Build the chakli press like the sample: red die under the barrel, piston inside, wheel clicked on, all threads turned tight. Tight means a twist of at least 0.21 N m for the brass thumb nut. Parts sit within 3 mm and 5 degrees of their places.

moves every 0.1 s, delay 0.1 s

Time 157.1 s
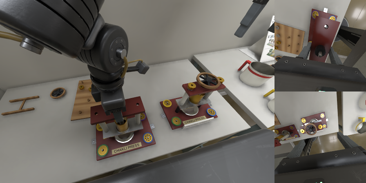C551 R584535329500600500597500523110e607471269 L483578292500600500524500403058e424484286

L500509500
L500507500
L500503499
hold
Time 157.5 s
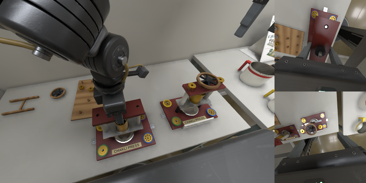C551 R584535329500600500597500523110e607471269 L483582292500600500523500403058e425486288

hold
hold
L499505500
L500511500
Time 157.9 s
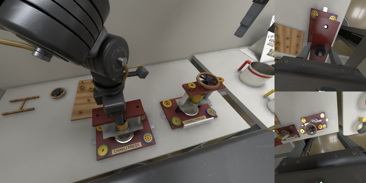C551 R584535329500600500597500523110e607471269 L483582292500600500523500403058e425486288

L500512500
L500508500
L500504500
hold
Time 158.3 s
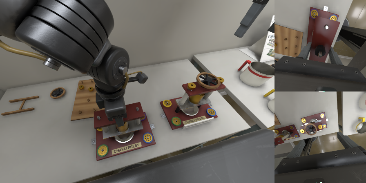C551 R584535329500600500597500523110e607471269 L483587292500600500523500403058e426489291

hold
L500500500500500500512
hold
hold
hold
